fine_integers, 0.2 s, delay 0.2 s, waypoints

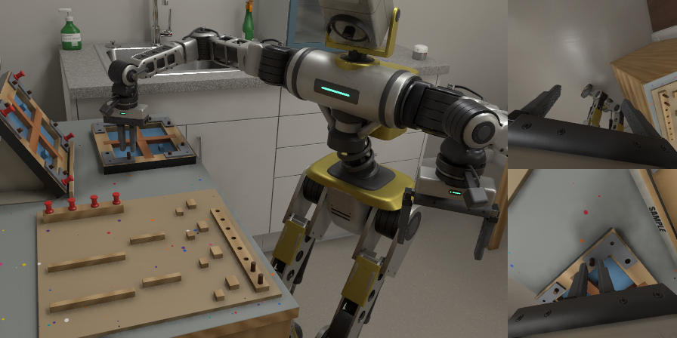R 314 -516 69, 0 1 -100, 56 -83 0, 17. L 330 370 204, 0 0 -100, 42 -91 0, 110. Base. Camera 1069 597 671, -68 -58 -45, -67 74 6
31354,-51587,6916,-29976,-9248,-59,1740,32971,36965,20406,-30661,-6808,16,11000,0,0,0

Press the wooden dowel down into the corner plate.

31370,-51598,6841,-30023,-9260,18,41,33037,36953,20414,-30661,-6810,17,11000,-46,-1,4
